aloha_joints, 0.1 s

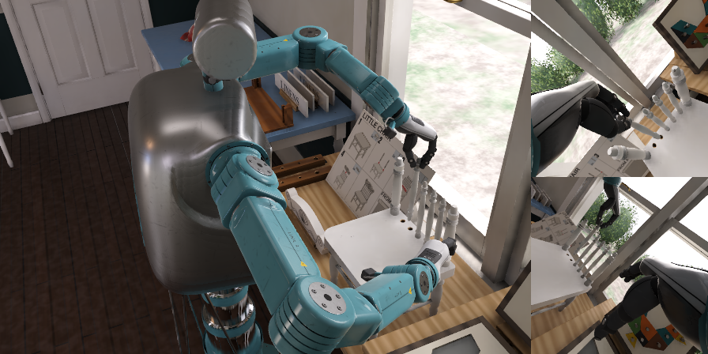R joints 57 90 -84 123 44 -2 28, 416 -300 362, 34 25 -91, 73 54 42, 96, tips 15 -12 123, 21 106 124, 4 106 125. L joints 95 16 -95 95 54 -75 80, 527 0 421, 0 0 -100, -99 11 0, 5, tips 15 -36 124, 25 -55 125, 5 -58 125. Torso joints 381. Base. Camera -70 -994 1216, 16 79 -59, 97 -25 -7
[1.655, 0.273, -1.664, 1.656, 0.937, -1.316, 1.388, 0.05, 0.015, -0.036, 0.124, 0.025, -0.055, 0.125, 0.005, -0.058, 0.125, 0.990, 1.578, -1.473, 2.148, 0.761, -0.030, 0.491, 1.00, 0.015, -0.012, 0.123, 0.021, 0.106, 0.124, 0.004, 0.106, 0.125, 0.381, 0.000, 0.000, 0.000]

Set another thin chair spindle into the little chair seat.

[1.650, 0.274, -1.670, 1.661, 0.922, -1.309, 1.388, 0.00, 0.016, -0.052, 0.118, 0.022, -0.045, 0.121, 0.005, -0.049, 0.121, 0.990, 1.578, -1.473, 2.148, 0.761, -0.030, 0.492, 1.00, 0.015, -0.012, 0.123, 0.021, 0.106, 0.124, 0.004, 0.106, 0.125, 0.381, 0.000, 0.000, 0.000]
